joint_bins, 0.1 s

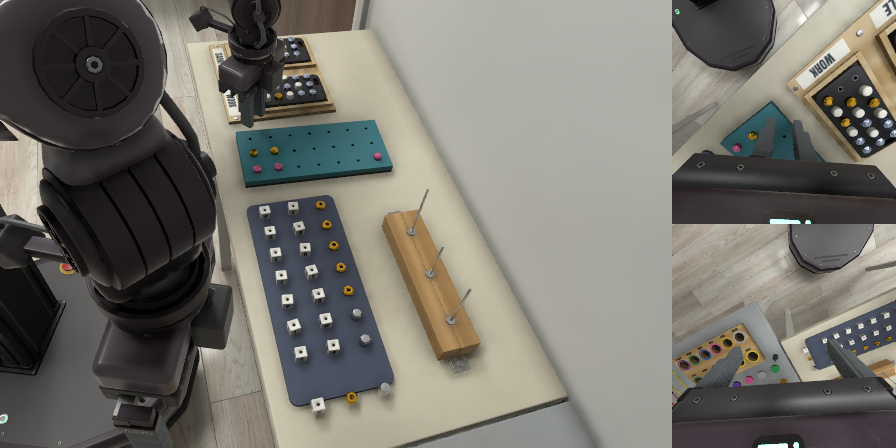R joints -20 126 25 119 -73 29 138, 406 -326 257, 0 0 -100, 0 100 0, 110. L joints 92 50 -113 120 -71 -9 133, 376 189 53, 0 0 -100, 42 91 0, 21. Torso joints 732. Base. Camera 496 -490 693, 4 60 -80, 99 8 12

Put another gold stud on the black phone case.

128 128 128 128 128 128 128 255 126 118 131 125 127 128 135 50 128 128 128 128
